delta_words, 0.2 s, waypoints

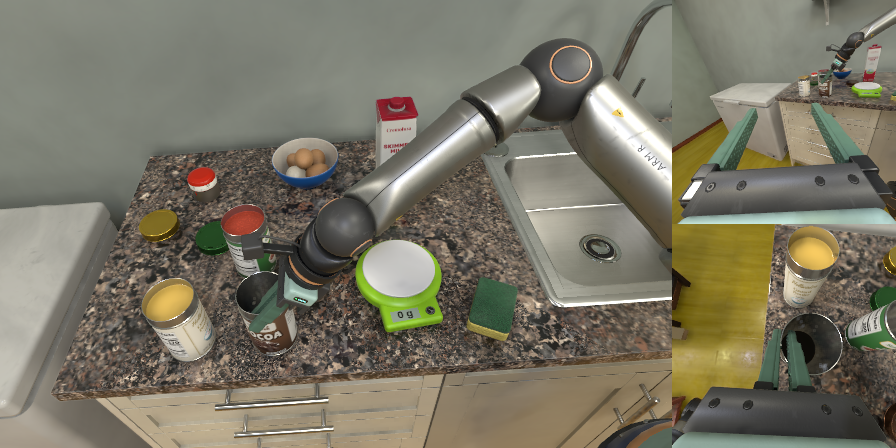R -146 541 332, -59 80 -3, -4 1 100, 8. L -50 410 -236, -53 7 84, 85 7 53, 80. Camera 648, -4 72 69, 100 6 0

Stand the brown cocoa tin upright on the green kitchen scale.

R up 24 tipaway 0 close 8
